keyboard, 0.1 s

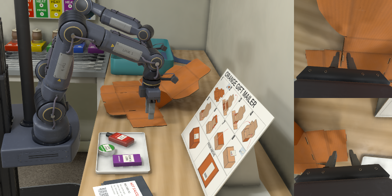R 31 622 1409, -2 100 9, 22 9 -97, 40. L 23 614 1786, 8 100 1, 22 -1 -98, 22. Base. Camera 677, 1 37 93, 100 -3 0

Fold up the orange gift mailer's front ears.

L> a11 s3 z22
